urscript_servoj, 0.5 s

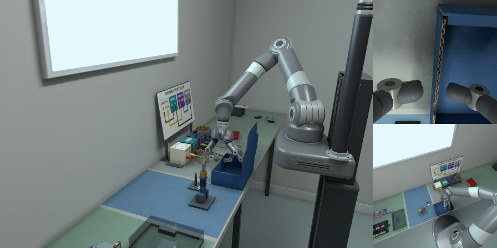R joints 70 49 59 130 -64 46 -162, 427 -74 859, -4 20 -98, -100 6 6, 26, tips 0 -26 158, 30 125 157, 0 24 160, -30 125 157. Torso joints 780. Base. Camera 135 1336 1506, 31 -90 -30, -94 -33 2
servoj([1.2288, 0.8558, 1.0250, 2.2683, -1.1168, 0.8052, -2.8292])
rq_move(211)
set_thumb([0.000, -0.026, 0.158])
set_index([0.030, 0.125, 0.157])
set_middle([0.000, 0.024, 0.160])
set_ring([-0.030, 0.125, 0.157])
set_torso([0.780])
set_base([0.000, 0.000, 0.0000])

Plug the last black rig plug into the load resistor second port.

servoj([1.2005, 0.8731, 0.9792, 2.2752, -1.1514, 0.7628, -2.7861])
rq_move(213)
set_thumb([0.000, -0.023, 0.158])
set_index([0.030, 0.124, 0.157])
set_middle([0.000, 0.021, 0.160])
set_ring([-0.030, 0.124, 0.158])
set_base([0.000, 0.000, 0.0002])
